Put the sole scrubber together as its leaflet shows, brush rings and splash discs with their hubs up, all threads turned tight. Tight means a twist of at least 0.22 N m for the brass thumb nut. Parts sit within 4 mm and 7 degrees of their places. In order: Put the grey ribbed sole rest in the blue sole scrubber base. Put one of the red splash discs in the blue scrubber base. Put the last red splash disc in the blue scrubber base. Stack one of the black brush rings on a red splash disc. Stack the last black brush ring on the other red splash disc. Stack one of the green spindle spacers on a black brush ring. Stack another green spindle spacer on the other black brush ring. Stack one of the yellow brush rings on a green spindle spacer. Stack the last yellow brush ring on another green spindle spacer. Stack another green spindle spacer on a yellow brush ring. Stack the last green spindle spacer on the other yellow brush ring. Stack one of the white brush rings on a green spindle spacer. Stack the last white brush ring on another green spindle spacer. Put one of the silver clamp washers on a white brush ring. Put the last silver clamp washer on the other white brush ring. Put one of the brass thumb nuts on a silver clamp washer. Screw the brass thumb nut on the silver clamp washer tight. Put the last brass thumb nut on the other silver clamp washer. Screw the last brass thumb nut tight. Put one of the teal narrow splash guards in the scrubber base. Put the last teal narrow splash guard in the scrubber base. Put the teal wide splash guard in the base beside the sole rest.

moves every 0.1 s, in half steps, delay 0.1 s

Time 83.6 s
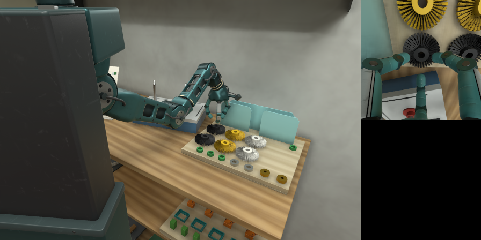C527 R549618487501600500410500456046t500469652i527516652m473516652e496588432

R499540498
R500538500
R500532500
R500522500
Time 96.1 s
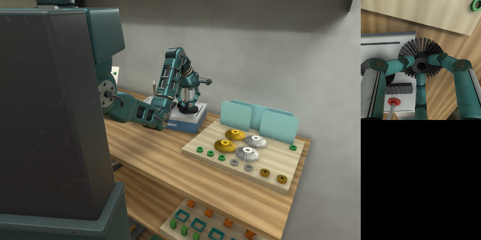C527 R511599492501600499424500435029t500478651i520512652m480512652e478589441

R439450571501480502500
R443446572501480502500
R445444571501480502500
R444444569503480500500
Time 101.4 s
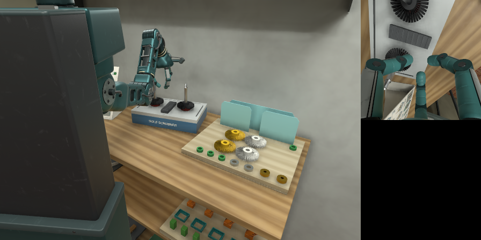C527 R487589510501600501443502418032t500474652i520512651m480512651e467579450

R553550418499522498500
R553552418499522498500i505503502
R553552420499520498500
R554552419499520498500
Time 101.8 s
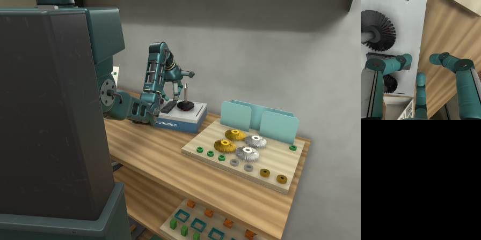C527 R499600492502600502431503428037t500473652i523513652m477513652e472594439

R554550419498520501500
R554550419500520500500
R552548419499520498500
R549544416497520500500
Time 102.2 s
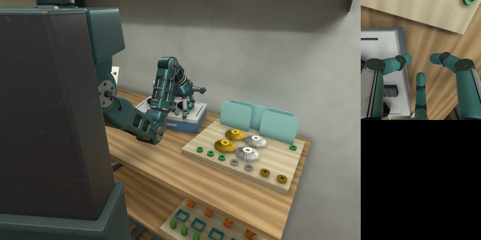C527 R511611474502600502421503439037t500473652i524514652m477513652e477606427

R549540413498520501500
R546538413498522501500
R544536413498522501500
R541532415498522501500
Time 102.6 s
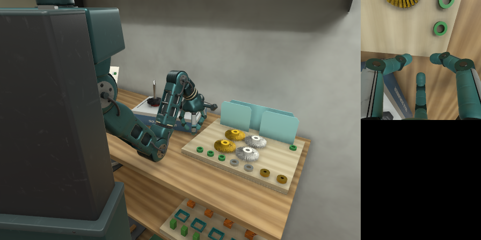C527 R521619455501600501412502453037t500473652i524514652m477513652e480614413

R531524434498518501500
R520516456498512501500
R510508478498506501500
hold
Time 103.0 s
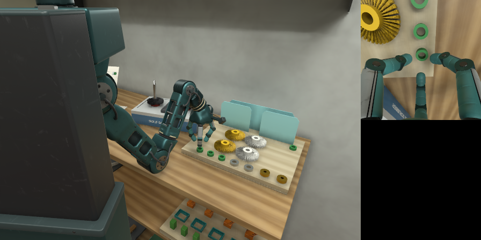C527 R526623444500600501408500462037t500473652i524514652m477513652e481617407

R500500500
hold
R500502500
R498520501
R498540501
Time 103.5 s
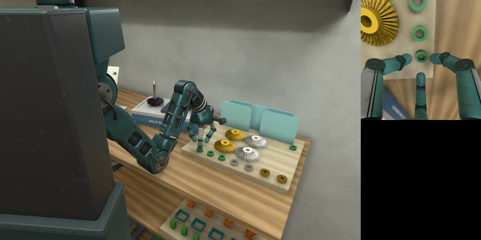C527 R526625444500600500408500462037t500473652i524514652m477513652e480618406

R497542500
R500532500
R500516500
hold
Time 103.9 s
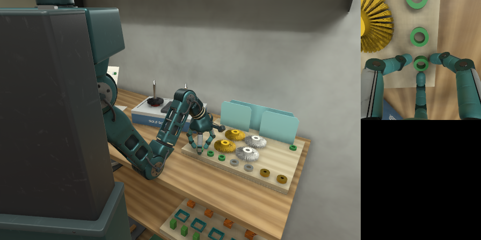C527 R525632444500600500408500462037t500473652i524514652m477513652e477620402

hold
Rt500502500i498499500m501499500
R500502500t500504500i496498500m506496500
Rm508496500
Rt500504500i496498500m503498500
Rt500504500i496498500m504498500
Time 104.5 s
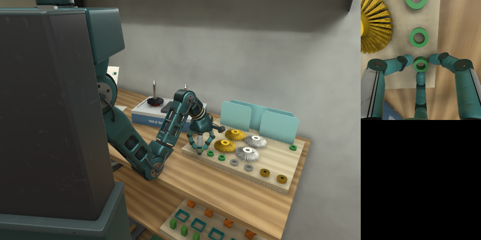C527 R525632444500600500408500462029t500477652i521512652m482510652e477620402

Ri496498500
Rt500504500i496498500
Rt500503499i495497498m505497498
Rt500511495i485491492m515491492
Rt500518490i476486485m523487485
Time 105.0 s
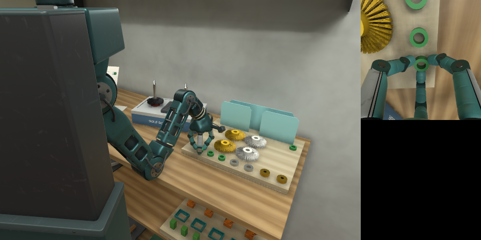C527 R525632444500600500408500462023t500480652i518511652m484509652e477620402

Rt500516492i479488488m521488487
Rm520489488
Ri479488487m520488487
Rm521488487
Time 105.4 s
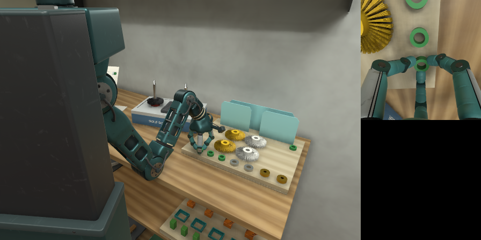C527 R525632444500600500408500462021t500482651i518510652m485509652e477620402

hold
R500496500
R498478504
R495460512499498498500
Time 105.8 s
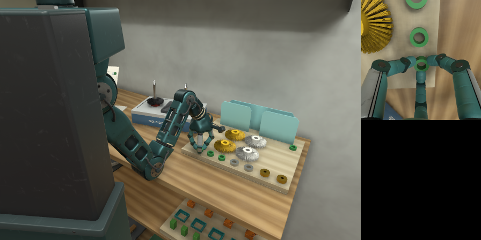C527 R525630444500600500408500462021t500482651i518510651m485509651e478620403

R483452536499492498500
R471450562502486499500
R463454577502482499500
R458458583502480499500
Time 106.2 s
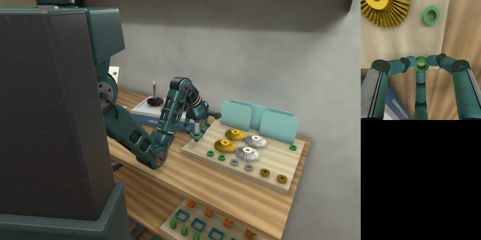C527 R520620456501600501411502453021t500482651i518510651m485509651e479614414

R455460586502478499500
R455458586500480500500
R455456583500480500500
R453454580502480499500
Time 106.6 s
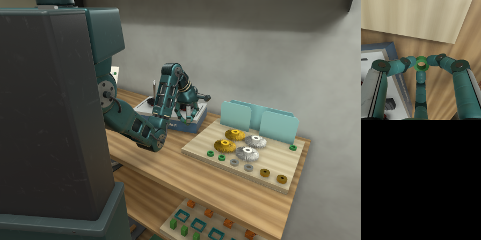C527 R510611475502600500420502440021t500482651i518510651m485509651e477605428

R451454579502480499500
R451452579500480500500
R450450577501480502500
R449450576501482502500
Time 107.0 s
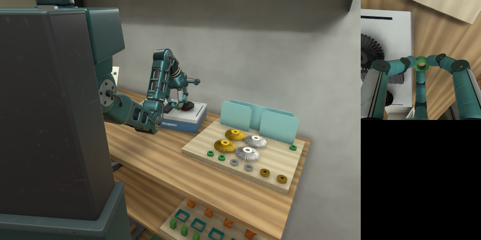C527 R499600493502600501430502428021t500482651i518510651m485509651e473594440

R449448576500482500500
R449448576500480500500
R450450574500480500500
R450450574501480502500
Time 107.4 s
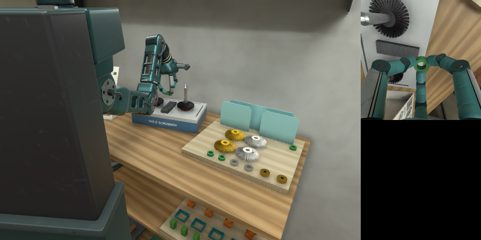C527 R488589509502600500441501419021t500482651i518510651m485509651e467579450

R450450577501480502500t500515492i478488487m522488486
R449454578501482502500
R447468577501484502500
R450484574501484502500
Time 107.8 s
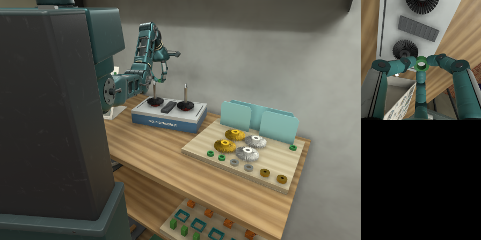C527 R477580526501600499453499412021t500482651i518510651m485509651e461559457

R461500559501488502500
R474508541503492500500t500516492i477488487m523488486
R489508520503496500500
R498504507
